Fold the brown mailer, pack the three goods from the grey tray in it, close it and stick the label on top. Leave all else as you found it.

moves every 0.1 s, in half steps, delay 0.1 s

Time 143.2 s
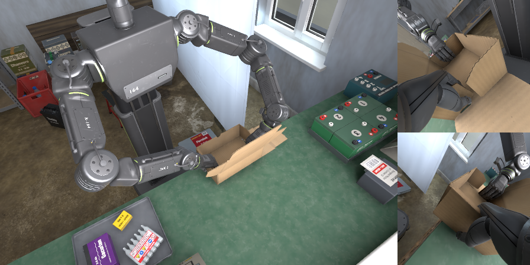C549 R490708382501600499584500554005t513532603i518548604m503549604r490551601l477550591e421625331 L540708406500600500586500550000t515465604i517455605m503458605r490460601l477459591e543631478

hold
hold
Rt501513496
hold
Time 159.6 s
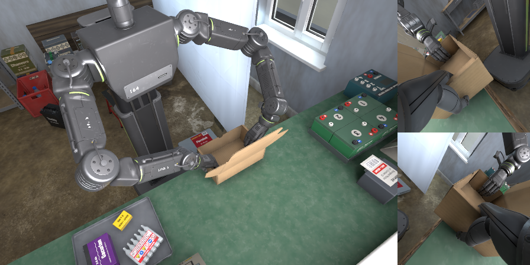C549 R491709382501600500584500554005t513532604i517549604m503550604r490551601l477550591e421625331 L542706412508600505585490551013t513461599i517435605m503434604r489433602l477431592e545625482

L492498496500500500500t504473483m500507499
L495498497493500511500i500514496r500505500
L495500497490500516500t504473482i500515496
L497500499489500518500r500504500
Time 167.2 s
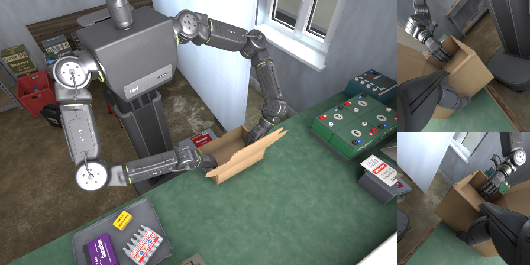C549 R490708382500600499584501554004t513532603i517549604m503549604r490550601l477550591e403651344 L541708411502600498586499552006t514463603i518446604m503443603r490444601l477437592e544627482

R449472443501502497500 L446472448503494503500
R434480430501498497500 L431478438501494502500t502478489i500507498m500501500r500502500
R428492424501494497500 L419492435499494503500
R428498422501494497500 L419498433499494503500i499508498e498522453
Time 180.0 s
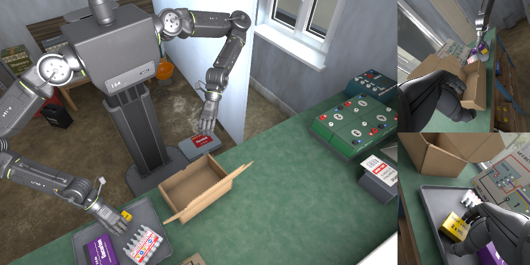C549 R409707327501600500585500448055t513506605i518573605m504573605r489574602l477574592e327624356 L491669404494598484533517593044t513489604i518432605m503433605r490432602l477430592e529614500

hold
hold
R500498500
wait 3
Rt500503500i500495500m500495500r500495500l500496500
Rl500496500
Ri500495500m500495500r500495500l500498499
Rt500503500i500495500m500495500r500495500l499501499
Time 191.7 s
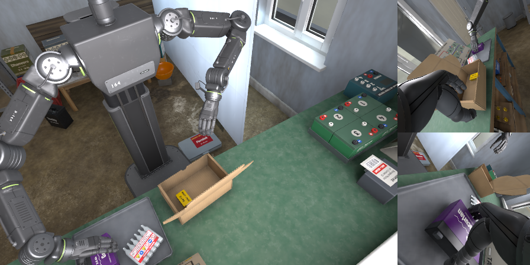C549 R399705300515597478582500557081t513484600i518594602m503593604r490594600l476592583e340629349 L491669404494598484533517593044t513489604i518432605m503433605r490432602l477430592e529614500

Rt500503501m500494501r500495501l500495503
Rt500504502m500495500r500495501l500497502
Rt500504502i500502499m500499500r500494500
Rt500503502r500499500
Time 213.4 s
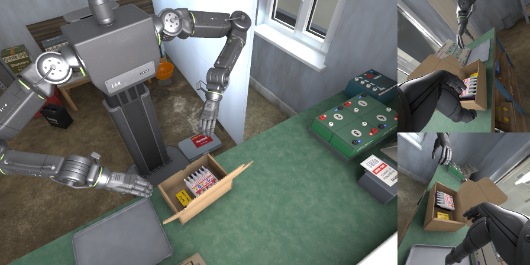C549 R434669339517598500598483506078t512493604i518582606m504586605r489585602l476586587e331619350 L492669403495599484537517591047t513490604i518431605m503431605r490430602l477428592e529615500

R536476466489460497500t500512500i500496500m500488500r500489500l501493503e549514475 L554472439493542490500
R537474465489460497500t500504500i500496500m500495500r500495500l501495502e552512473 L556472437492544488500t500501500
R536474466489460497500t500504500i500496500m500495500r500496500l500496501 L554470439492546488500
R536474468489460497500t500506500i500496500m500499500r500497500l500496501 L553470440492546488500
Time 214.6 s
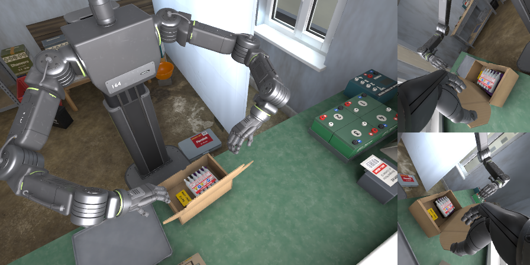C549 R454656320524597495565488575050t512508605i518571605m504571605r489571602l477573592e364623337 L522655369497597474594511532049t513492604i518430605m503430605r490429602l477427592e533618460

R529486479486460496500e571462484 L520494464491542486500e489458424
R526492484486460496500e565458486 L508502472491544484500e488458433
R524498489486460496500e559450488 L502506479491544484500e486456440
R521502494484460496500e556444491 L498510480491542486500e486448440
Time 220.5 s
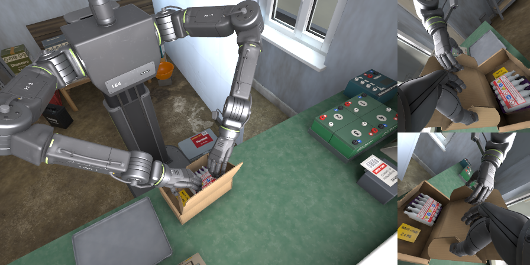C549 R476662335509599488593496535051t513508604i518571605m504571605r489571602l475573592e387582334 L502662354508599489561504579052t513495605i518429605m503429605r490429602l477427592e529583440

Rl500501500 L499500503t502495500
R487498493502506499500 L512500511500496500500
R470498478502510499500l501500500e467512494 L530498522498490501500
R462488466500506500500t500503500e451522490 L544488526498494501500t501496500e519520542
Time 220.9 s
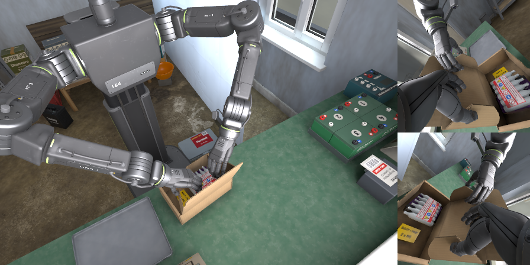C549 R475662335509599488594496534049t513509604i518571605m504571605r489571602l475574592e387582334 L503662355508599489561504579050t513492605i518429605m503429605r490429602l477427592e529583440

R465472463499494503500l501499500e449530491 L544472522500506500500e520528546
R477446465499488503500t499501500e459514496 L540446513502512499500t500498499e516520537
R485422473500492500500e473490500 L531422505
R486424488505504494500t500499500e468476504 L532426515499496504500t499501500
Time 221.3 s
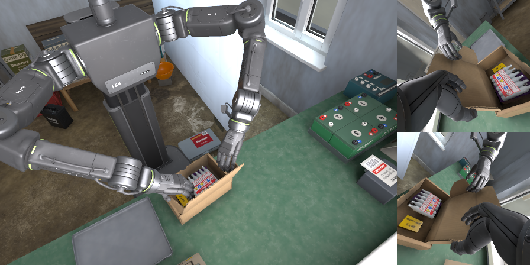C549 R470658328508599488594497535048t513511604i518571605m504571605r489571602l476573592e378585332 L511658358508599489562504579047t514489605i518429605m503429605r490429602l477427592e533585448

R478444505509518489500t500498500e458478505 L538452534495486512500t499503500
R472466517512528484500 L544478553495478518500t499503500
R469474522513532481500t500498500 L550490560494476521500t499502500
R469476522515532481500e444488509 L550492562494474523500
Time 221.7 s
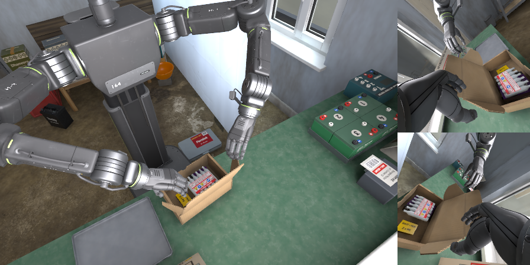C549 R466647327513599492596490527049t513509604i518571605m504571605r489571602l477573592e370580333 L517648363503599487556509582049t513491604i518429605m503429605r490429602l477427592e535584458

R469476522515530481500e445486511 L550492560494474523500
R469476522515530481500e452482513 L534494544495480516500
R467478523515530481500e450488513 L518496524499490509500
R475482520512524484500e461502510
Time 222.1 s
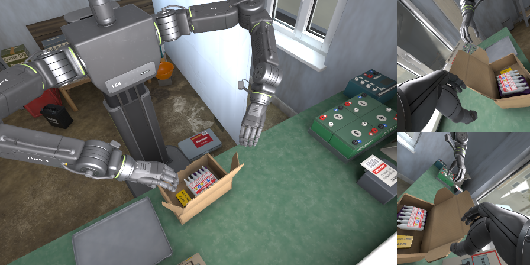C549 R461643331524597496597476506050t513508604i518571605m504571605r489571602l477573592e360576336 L526647373492598483541519589050t513492604i518429605m503429605r490429602l477427592e536588472

Re478506505
hold
hold
hold
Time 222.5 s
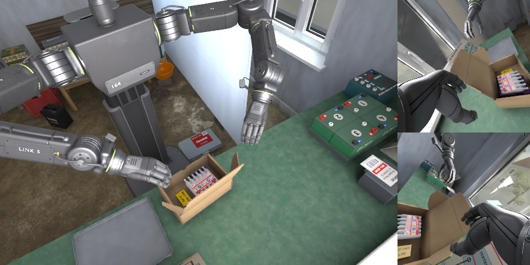C549 R458640333531595498595469495050t513508604i518571605m504571605r489571602l477573592e354577337 L527647374491598483540519590050t513492604i518429605m503429605r490429602l477427592e536589473

hold
hold
R518498499504514499500t500496500i500504500m500504500r500504500l501502500
R540496494507528496500
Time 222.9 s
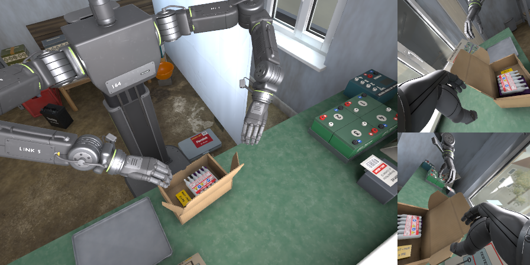C549 R459640333531595498595469495050t513508604i518571605m504571605r489571602l477573592e354576337 L527647374491598483540519590050t513492604i518429605m503429605r490429602l477427592e536589473

R555492487510540493500
R558490484512544490500l500502499
R559488486512544490500
R557488489510544491500
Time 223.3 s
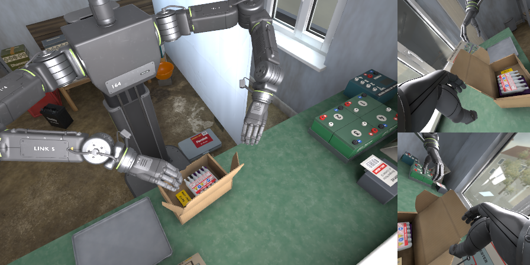C549 R467640331532595498591468474057t513505604i518574605m504574605r489575602l478575592e359586334 L527647374491598483540519590050t513492604i518429605m503429605r490429602l477427592e536589473

R557488489510542491500l499500500
R558488491510542491500
R560490490510542491500
R562490489510544491500e579510499
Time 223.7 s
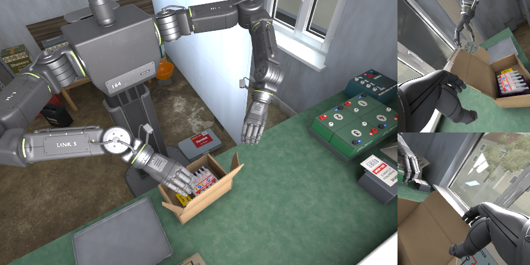C549 R478638329536593495579467449057t513504604i518574605m504575605r489575602l477576591e369592332 L527647374491598483540519590050t513492604i518429605m503429605r490429602l477427592e536589473

R570492491510542493500l500501500
R580494496508540493500
R590506508507528496500
R589518518503516497500
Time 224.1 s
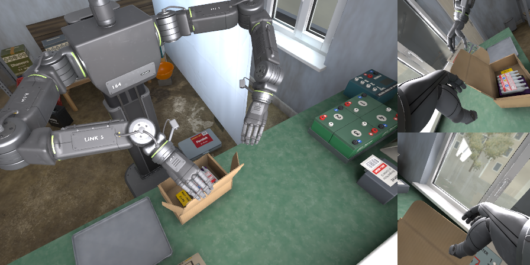C549 R491637327538592492562468428058t513504604i518574605m504575605r489575602l476577591e385594332 L527647374491598483540519590050t513492604i518429605m503429605r490429602l477427592e536589473

R557536522
R521548521
R495556516e508530504
R486554515497500497500e503530503
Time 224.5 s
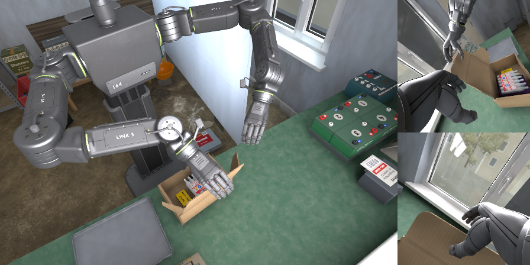C549 R503642330538592491556469423058t513504604i518574605m504575605r489575602l476577591e398599335 L527647374491598483540519590050t513492604i518429605m503429605r490429602l477427592e536589473

R484542517489500493500
R484530517481500485500
R485514519473500479500
R485508519468500477500l500499500
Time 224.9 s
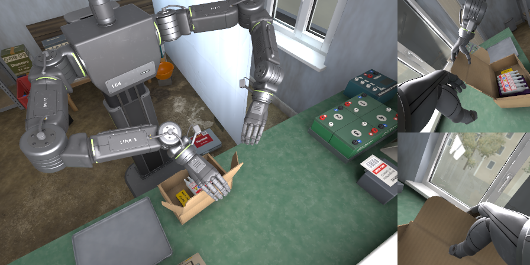C549 R501650332542589485555462425058t513504604i518574605m504575605r489575602l477577591e397605335 L527647374491598483540519590050t513492604i518429605m503429605r490429602l477427592e536588473

R485504519465500473500
R484502517465500473500e494540506
R486504517466500471500e496538508
R488508514466500471500t499500500l500501500
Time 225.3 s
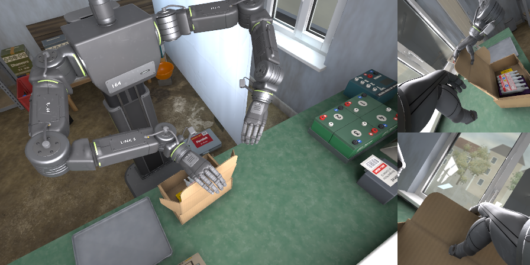C549 R499650335554577467548439436058t513504604i518574605m504575605r489575602l477577591e395612336 L527647374491598483540519590050t513492604i518429605m503429605r490429602l477427592e536588473

R485520519468500472500e496558516
R480534525471500475500l500499501e490576522
R477554532474500477500l500495502e483596533
R475568533476500476500l500494502e479608542
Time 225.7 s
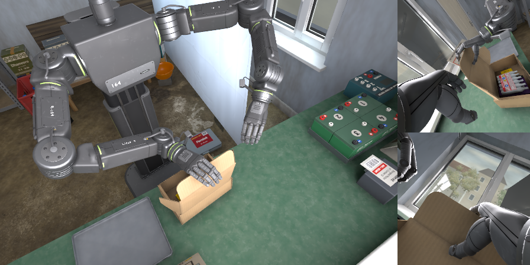C549 R496650338565560453538421451058t513504604i518574605m504575605r489575602l477581589e394619338 L527646374491598483540519590050t513492604i518429605m503429605r490429602l477427592e536589473

R477570528473500473500l501494502e484602549
R482564522471500473500e493588550
R488544514478500482500l501496501e499558538
R494524506l500498501
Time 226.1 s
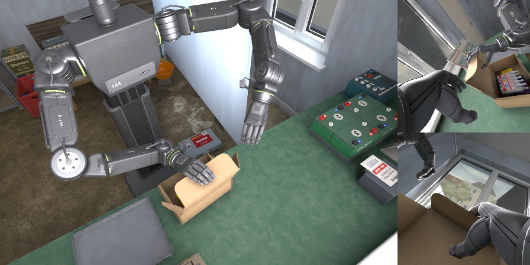C549 R493661343572542445526410466058t512504604i518574605m504575605r489575602l477574592e391637345 L527647374491598483540519590050t513492604i518429605m503429605r490429602l477427592e536589473

hold
R497504499501500497500
Rl500500499
R499500498503500501500m499497500r500498500l500501499
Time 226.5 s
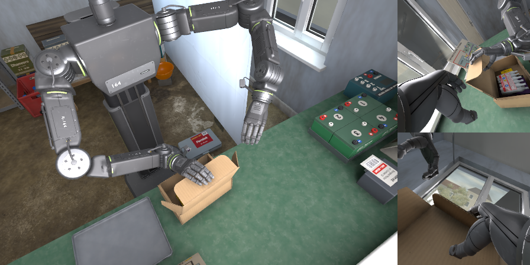C549 R492664344574536443523407470060t512504604i518576605m504576605r489576602l477574592e391640348 L527647374491598483540519590050t513492604i518429605m503429605r490429602l477427592e536588473

R499484498513500509500i500498500l500501500e488498495
R501464496524502518500r500497500e476494489
R501452491532502523500m500497500e475488487
R505446488535500525500i500501500m500499500r501500500l500500499e486476481
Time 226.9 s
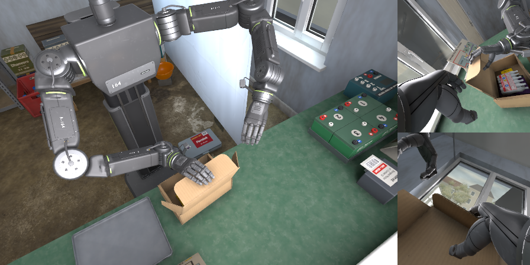C549 R493661343572544445527411464058t512504604i518574605m503574605r489575602l477576591e389640347 L527647374491598483540519590050t513492604i518429605m503429605r490429602l477427592e536589473

R504444492537498524500i500501500m501501500r500501500
R500442500537498524500l499501499
R491436511535500525500m500501500
R482430522535500527500e509448474
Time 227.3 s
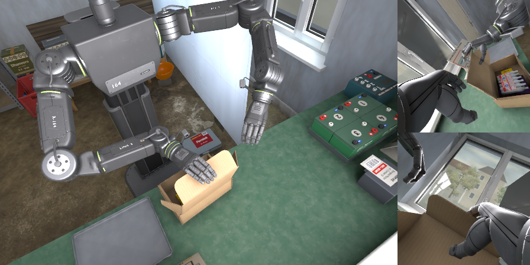C549 R493652342563565458540427445058t512504604i518575605m504574605r490575602l478573592e387634343 L527647374491598483540519590050t513492604i518429605m503429605r490429602l477427592e536589473

R478424530535500527500e515440474
R478426530533498525500e518418469
R484448522522498518500e516430476
R490474509511500509500e509458487
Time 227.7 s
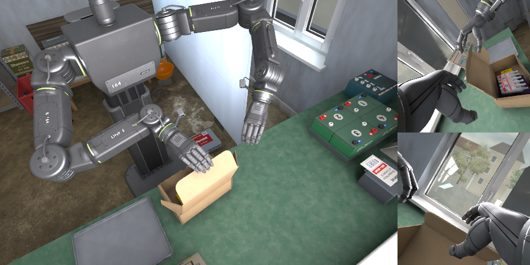C549 R490640347551582474550447431058t512504604i518575605m503574605r489575602l477573592e389624338 L527647374491598483540519590050t513492604i518429605m503429605r490429602l477427592e536588473

hold
hold
hold
hold
hold
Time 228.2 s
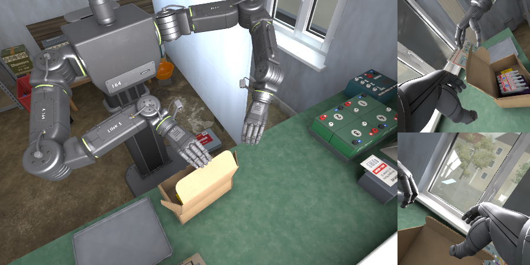C549 R489637348548585479552453429058t512504604i518575605m503574605r489575602l477573592e390618336 L527647374491598483540519590050t513492604i518429605m503429605r490429602l477427592e536588473

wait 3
R456500478508486504500 L496500489500490508500t500504500i500496500m500496500r500496500l500496500
R414498460514474506500 L497500476501480518500
R384496444519464507500e328456486 L494500466503474524500
R379496441521462508500e329442501 L491498463504472526500
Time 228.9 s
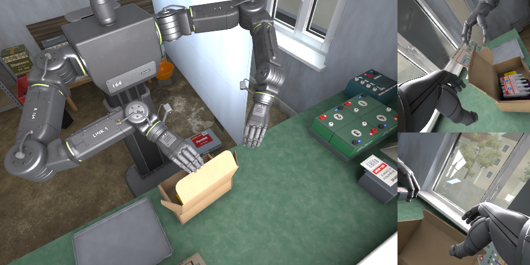C549 R481637344547587488560458432058t512504604i518575605m503574605r489575602l477573592e380617335 L527647372485597483532521593056t513495604i518426605m503426605r490426602l477424591e537589471

R387500439521462508500e343436515 L493500464504472526500r500499500
R404506433523462507500 L498500467504472526500
R444518421523462507500 L500502466503472524500
R486530406523464507500 L498502467503472524500
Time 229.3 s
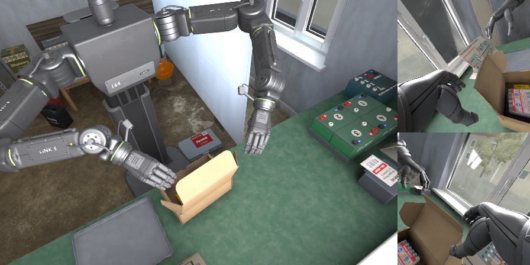C549 R461639334542590510578471444058t512504604i518575605m503574605r489575602l477573592e351607336 L525647365472594482511522597058t513496604i518426605m503426605r490425602l477423591e536589466

R522542395519466507500 L498502467502470527500
R540544400516472504500 L499502469501472525500
R534530435511480501500 L500500479501482516500
R517518474 L495504491
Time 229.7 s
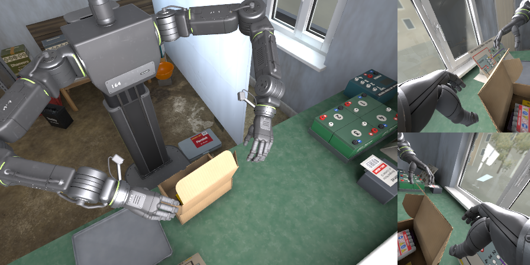C549 R465646316534589529589480458058t512504604i518575605m503574605r489575602l477573592e356604334 L525647358461590478491520598058t513496604i518426605m503426605r490425602l477423591e536589462

R509530510 L482526497501498502500
R513552527 L468550497
R519564536 L460564492
R524560537 L459560488
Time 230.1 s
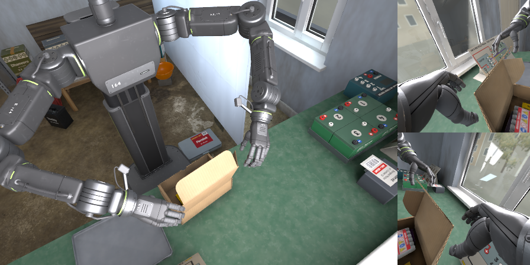C549 R468653317533589531590480460058t512504604i518575605m503574605r489575602l477573592e361608334 L522653357460589478489519597058t513496604i518426605m503426605r490425602l477423591e536591459

R524542539 L457542488
R522524544 L454524493
R516512545497498497500 L451510498495502497500
R508508548492496496500 L452508507492504496500
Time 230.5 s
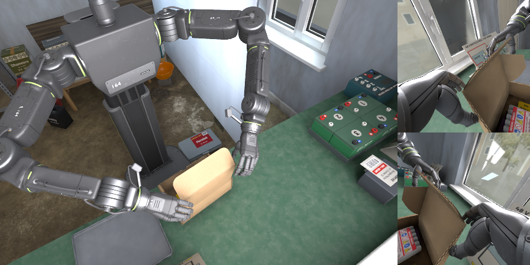C549 R472661324533589531590480460059t511503604i518575605m503574605r489575602l477573592e364611334 L514661355460589478489519597058t512497604i518426605m503426605r490425602l477423591e535593454

R494508550487492491500t502501500e488498502 L454508520486508490500
R480508550481488487500 L458508534481512485500
R470510553476488484500 L459510542479512479500t502498501
R467514556472488485500t503502501 L458512547478512477500e502484512
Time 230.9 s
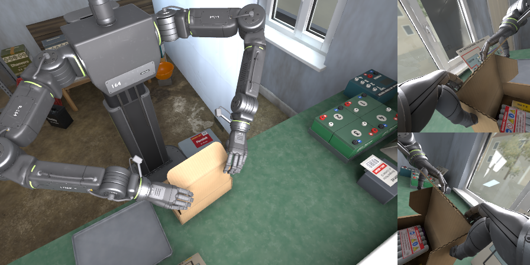C549 R471662332537589525590472467059t511503604i518575605m503574605r489575602l477573592e362611334 L507662358465589472496529596059t511497604i518426605m503426605r490425602l477423591e535591455

R468518554469490487500 L458516547480510475500t503498501e499482503
R470522551469492489500t504502501 L459522544480506475500e501492502
R471528549469496489500 L463526543482504474500t504498500e499506496
R472532546470498490500t504502500 L465532542484502474500t504497500e503518501
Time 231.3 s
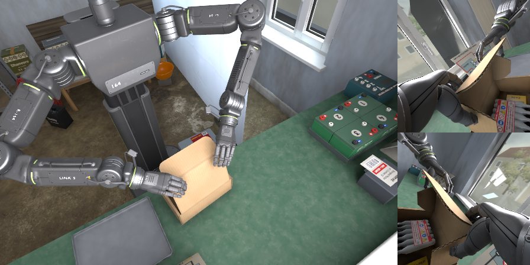C549 R465666341543590510589460479058t512504605i518575605m503574605r489575602l477573592e354618338 L500665366477589461506541591058t511497605i518426605m503426605r490425602l477423591e535588456

R473538542470502490500 L468538539484500474500e501534497
R476542537470504490500t501502500i500497500m500499500r500496500l500499500 L471542534484496474500t503498500e504546501
R477548534468504491500t500507500i500494500m500497500r500494500l500497500e484550536 L472548532484496474500e500560500
R481550533466502492500t500508500i500493500l499498499e477568555 L475548529483498472500t503499500e499568503
